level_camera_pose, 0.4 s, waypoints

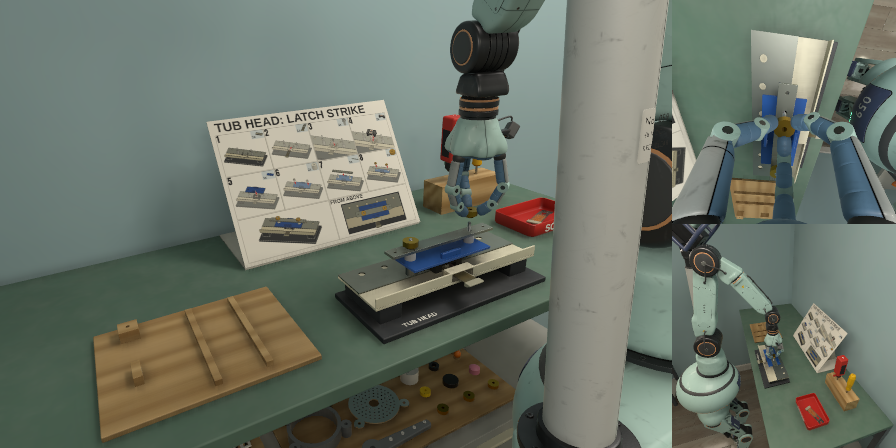R 216 282 727, 0 100 0, 9 0 -100, 19, tips 0 -17 146, 15 9 146, -16 9 146. Base. Camera 422, -2 39 92, 100 4 0
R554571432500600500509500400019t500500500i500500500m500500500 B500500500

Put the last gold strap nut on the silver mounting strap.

R554573432500600500509501400004t500511495i485493492m516490491
